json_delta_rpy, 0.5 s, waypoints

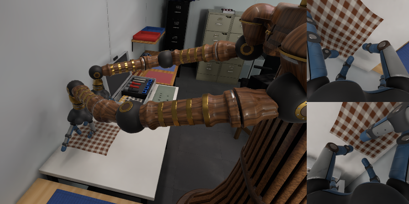R 852 -199 925, -1 0 -100, 98 -19 -1, 46, tips 0 -33 179, 146 0 158, 0 33 179, -146 0 157. L 855 5 926, 0 0 -100, -98 19 0, 46, tips 0 33 179, 143 0 160, 0 -33 179, -146 0 157. Base. Camera 363 699 1640, 14 -84 -53, -98 -20 6

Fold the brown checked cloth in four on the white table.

{"right": {"position": {"x": -0.7, "y": -0.6, "z": -51.5}, "grip": 0.24, "thumb": {"thumb_x": 0.0, "thumb_y": -0.1, "thumb_z": 0.0}, "index": {"index_x": -0.5, "index_y": 0.0, "index_z": -0.3}, "middle": {"middle_x": 0.0, "middle_y": -0.7, "middle_z": -0.1}, "ring": {"ring_x": 0.4, "ring_y": 0.0, "ring_z": 0.5}}, "left": {"position": {"x": -0.8, "y": -1.0, "z": -50.6}, "thumb": {"thumb_x": 0.0, "thumb_y": 0.1, "thumb_z": 0.0}, "index": {"index_x": 3.4, "index_y": 0.0, "index_z": -3.3}, "middle": {"middle_x": 0.0, "middle_y": -0.1, "middle_z": 0.0}, "ring": {"ring_x": -0.1, "ring_y": 0.0, "ring_z": -0.1}}, "base": {"forward": 0.0, "left": -0.2, "turn_left": 0.0}}
